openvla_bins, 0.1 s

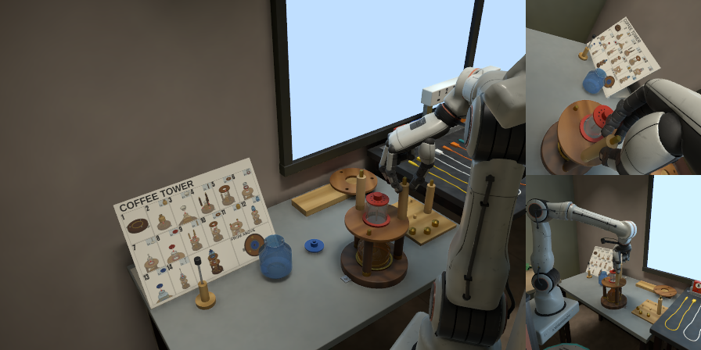R 372 23 1188, 6 86 51, -98 -5 20, 14, tips 21 49 176, 34 84 178, 8 85 177, -14 61 79, -31 60 72. Base. Camera 935, -7 -85 -52

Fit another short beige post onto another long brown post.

128 130 129 128 128 128 1 128 128 128 128 128 128 128 128 128 128 128 128 128 128 128 128 128 128
